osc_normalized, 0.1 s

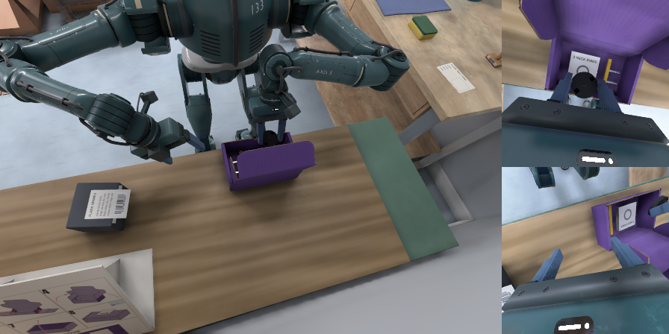R 399 -192 918, 1 43 -90, 2 90 43, 90. L 394 46 901, 37 -1 -93, -2 -100 0, 47. Base. Camera 684 -130 1463, -35 16 -92, 25 97 8

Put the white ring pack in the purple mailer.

[0.000, 0.000, 0.000, 0.000, 0.000, 0.000, -0.64, 0.025, -0.007, -0.053, 0.000, 0.000, 0.000, 0.32, 0.000, 0.000, 0.000]
